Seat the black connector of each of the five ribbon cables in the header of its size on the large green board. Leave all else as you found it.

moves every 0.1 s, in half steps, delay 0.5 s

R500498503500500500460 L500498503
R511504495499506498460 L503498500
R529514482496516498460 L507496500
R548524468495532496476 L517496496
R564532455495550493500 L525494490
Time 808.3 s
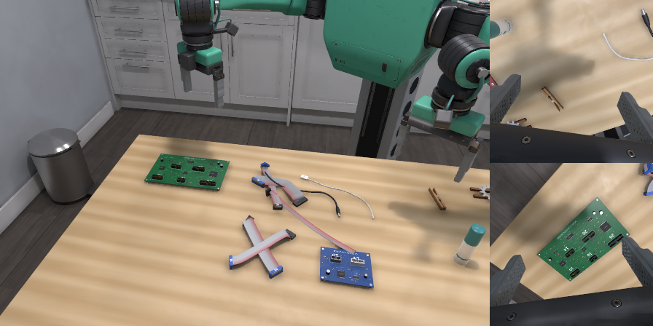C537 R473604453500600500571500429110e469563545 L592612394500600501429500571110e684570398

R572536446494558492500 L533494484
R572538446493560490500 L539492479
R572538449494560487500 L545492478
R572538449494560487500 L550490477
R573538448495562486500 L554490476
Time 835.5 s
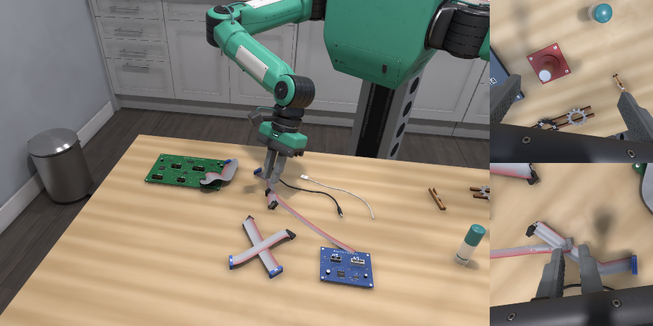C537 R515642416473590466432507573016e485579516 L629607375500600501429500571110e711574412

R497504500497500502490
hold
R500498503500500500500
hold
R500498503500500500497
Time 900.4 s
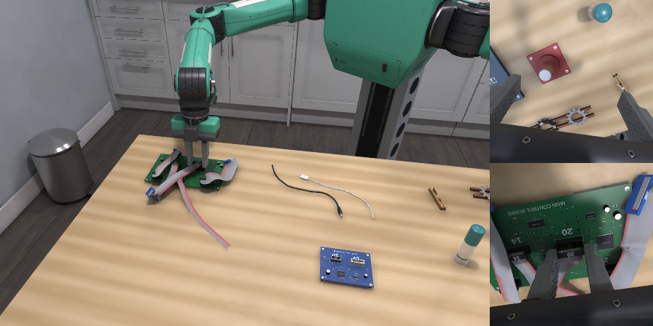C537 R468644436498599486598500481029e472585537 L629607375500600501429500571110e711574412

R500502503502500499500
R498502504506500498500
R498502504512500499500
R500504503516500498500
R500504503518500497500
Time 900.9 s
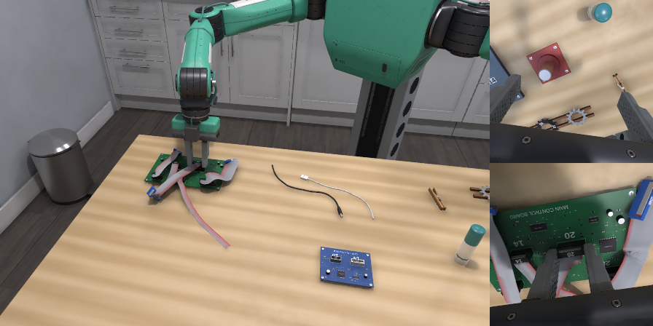C537 R468645437496599484598501482029e471585538 L629607375500600501429500571110e711574412

R500506503515500497500
R500508503513500498500
R500510503509500499500
R500512503504500499500
R500512503
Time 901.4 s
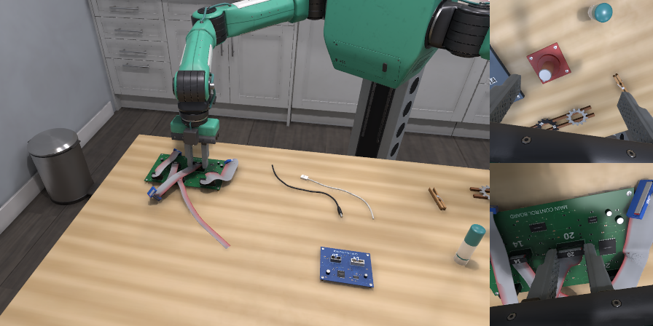C537 R468645436499600496598500482029e475584532 L629607375500600501429500571110e711573412

R498512504502500499500
L498498501
hold
hold
R501518504
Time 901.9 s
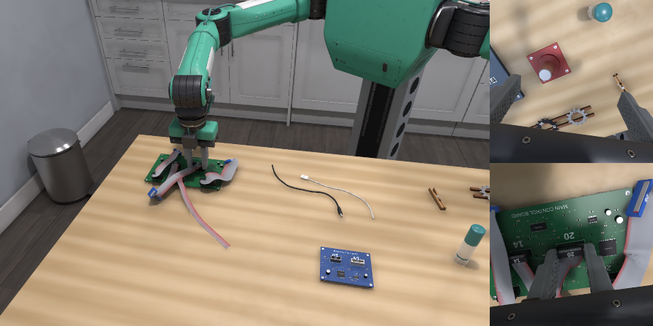C537 R468645436500600503598501482029e477584527 L629607375500600501429500571110e711573412

R501528504
R501534504
R501538504
R501538504
R501530504
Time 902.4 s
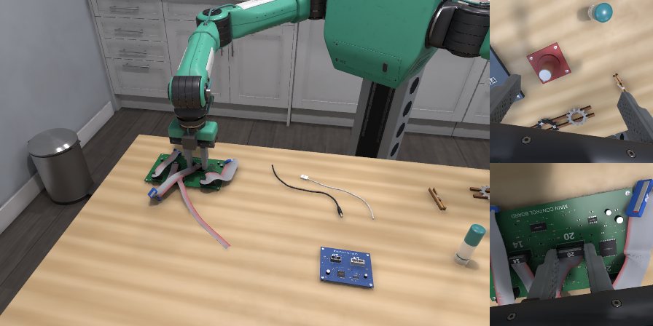C537 R468645436500600503598500482029e477584527 L629607375500600501429500571110e711573412

R501518504
R501504504
R501498504
R501494504
hold
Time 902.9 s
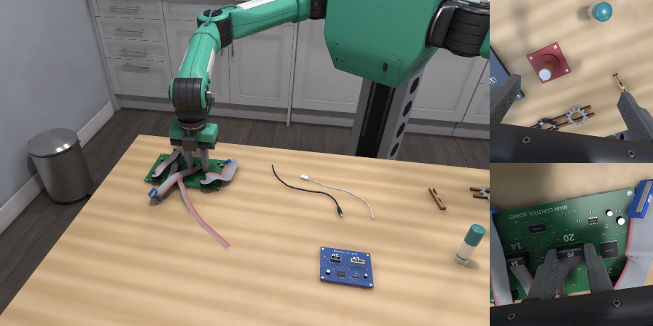C537 R468647436500600503598500482029e478585527 L630607375500600501429500571110e711573412

hold
hold
hold
hold
R501498504500500500510
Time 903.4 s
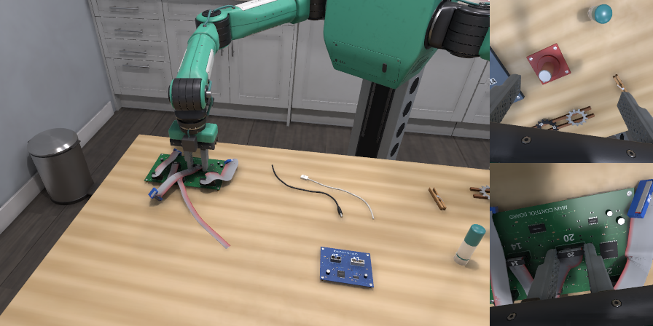C537 R468647436501600503598500482029e477584527 L629607375500600501429500571110e711574412

R501498504500500500506
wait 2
R501498502
R501484502
R500472503498500501500
R499480498490500503500
R498492497482500503473
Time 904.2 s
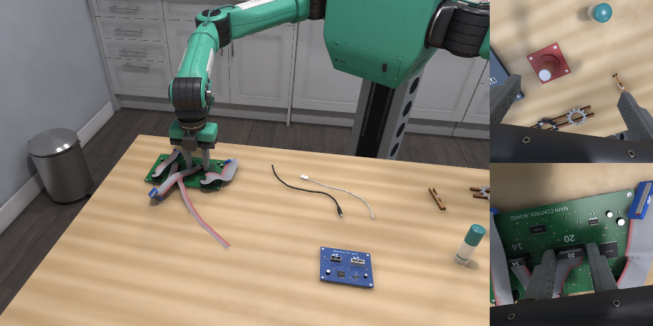C537 R468646436500600503598500482035e477584527 L629607375500600501429500571110e711573412

R498498497482500503500
R498498497485500503500
hold
R501500502497500500500
R501506502
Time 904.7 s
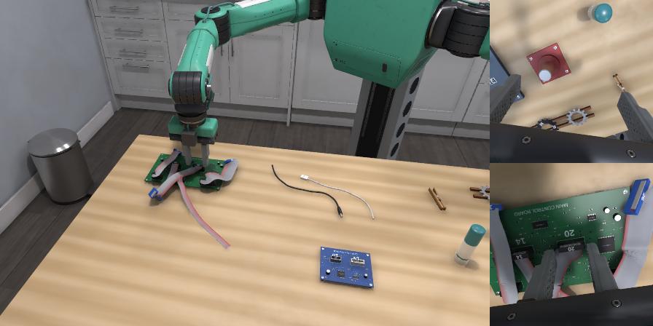C537 R468643436499600498598500482035e475583530 L629607375500600501429500571110e711574412

R500512503
R500516503499500498500
R500520503498500497500
R501530504499500496500
R501538504501500494500
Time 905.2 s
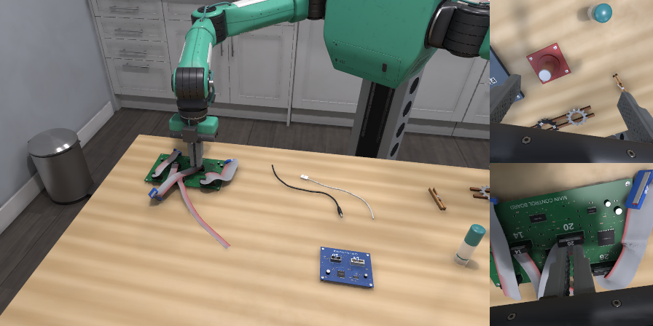C537 R468643435498599490598500482005e474584533 L629607375500600501429500571110e711574412

R501540504504500502500
R501540504505500511500
R501540504503500508500
hold
hold
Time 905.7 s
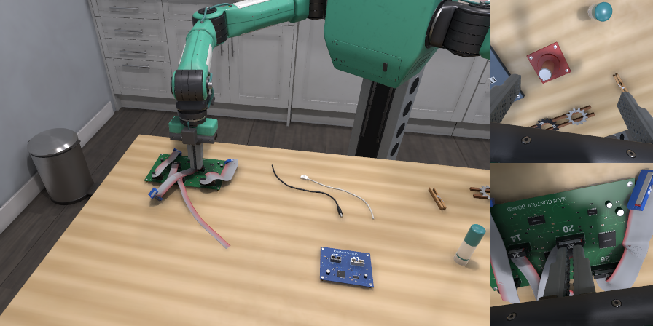C537 R468644435499599488598498482005e474585533 L630607375500600501429500571110e711573412

hold
R501500504503500500500
R502462506504500499540
R506424508504500499540
R511406512506500498540
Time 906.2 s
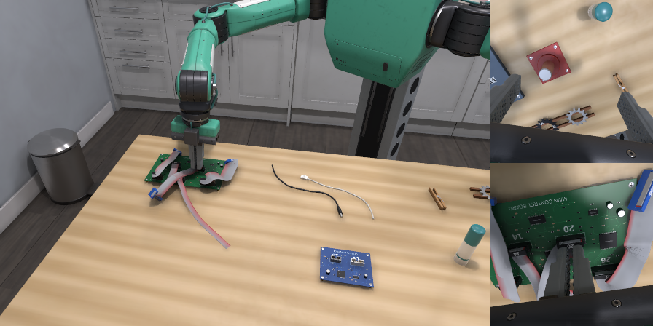C537 R468644435495599489598503481005e474585533 L630607375500600501429500571110e711573412

R516412516508500497540
R516422518508500494540
R514436517507500495540
R514450517505500497525
R512464516
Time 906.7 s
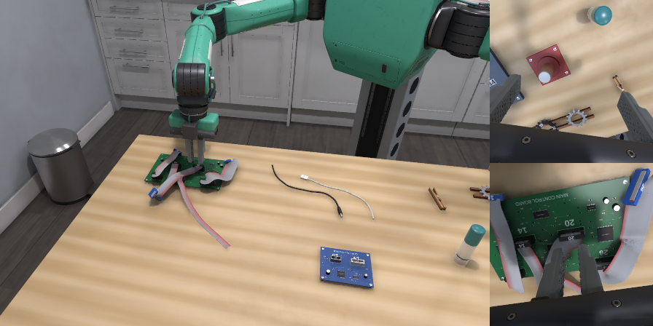C537 R468634435496600493598503481038e474578532 L629607374501600501429500571110e711574412

R508476511502500499500
R505488507
hold
hold
hold
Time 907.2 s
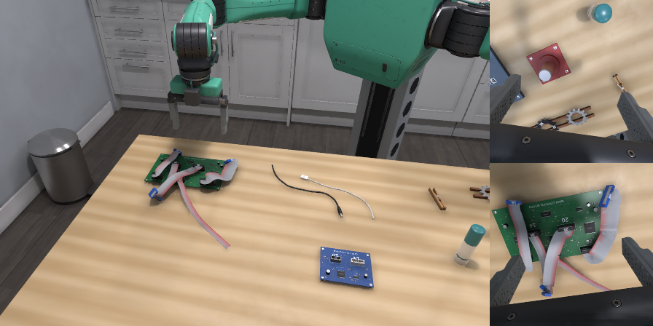C537 R472616439500600499598500482110e474570533 L629607375500600501429500571110e711574412

hold
hold
hold
hold
hold
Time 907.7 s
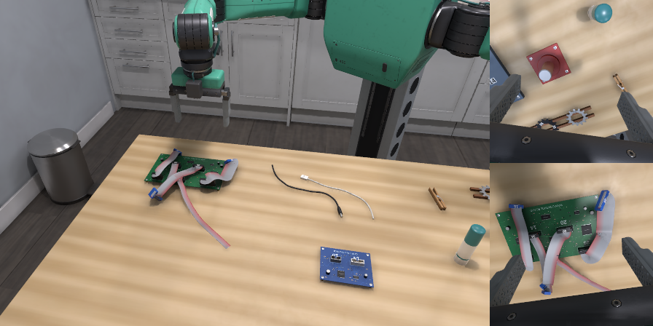C537 R473614440500600500598500482110e474569533 L629607375500600501429500571110e711574412

hold
hold
hold
hold
hold
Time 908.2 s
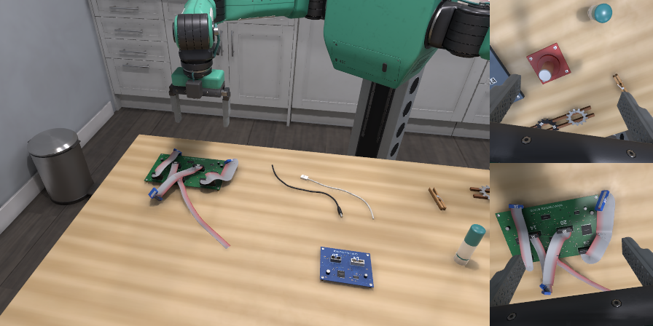C537 R473614440500600500598500482110e474569533 L629607375500600501429500571110e711574412

done
